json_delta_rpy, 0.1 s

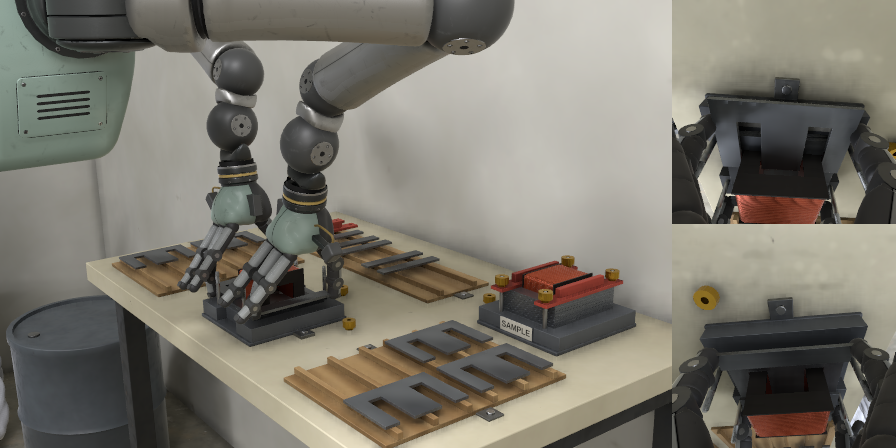R 358 -83 45, -1 22 -98, -100 -1 1, 113, tips 0 -67 146, 23 100 132, 0 64 148, -23 100 131. L 356 51 41, -1 -13 -99, 100 0 -1, 113, tips 0 66 146, 23 -99 132, 0 -64 148, -23 -103 129. Base. Camera -221 -1081 470, 53 81 -27, 83 -55 -3

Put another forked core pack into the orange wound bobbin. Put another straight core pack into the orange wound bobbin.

{"right": {"position": {"x": -0.1, "y": 2.0, "z": -2.0}, "grip": 0.78}, "left": {"position": {"x": 0.2, "y": -2.5, "z": -1.2}, "grip": 0.78}}
